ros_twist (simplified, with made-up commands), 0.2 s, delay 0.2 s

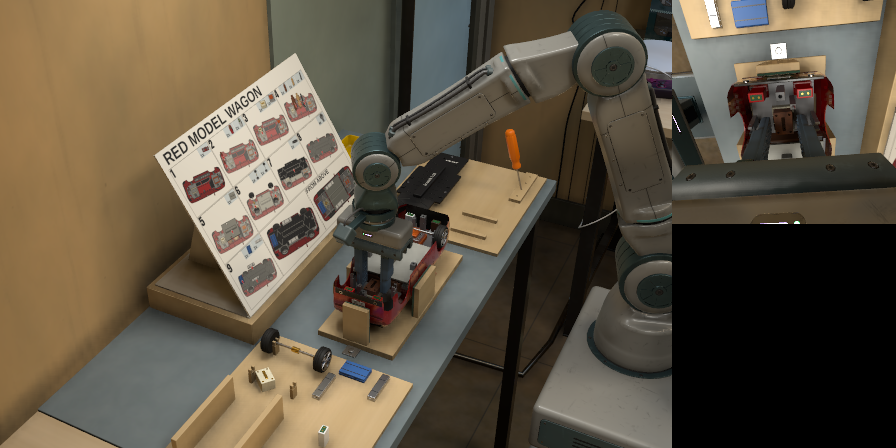R 456 200 89, 1 0 -100, 100 1 1, 30. Camera -48 1219 983, 40 -72 -57, -88 -48 -2

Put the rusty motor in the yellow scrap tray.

twist: {linear: {x: 0.000, y: 0.000, z: -0.003}, angular: {x: 0.00, y: 0.00, z: 0.00}}
gripper: {position: 0.000}
